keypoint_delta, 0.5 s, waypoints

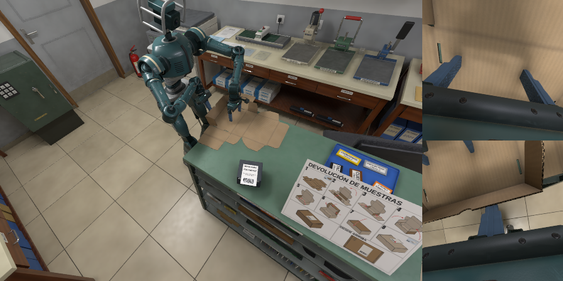R -94 868 1009, 38 88 -28, -58 -1 -82, 0. L 77 920 989, 4 100 -3, -58 0 -81, 105. Base. Camera 1786, -8 76 64, 100 10 0

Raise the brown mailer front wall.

R505470482503500504498500496 L501507504494498495500501502 B500500500
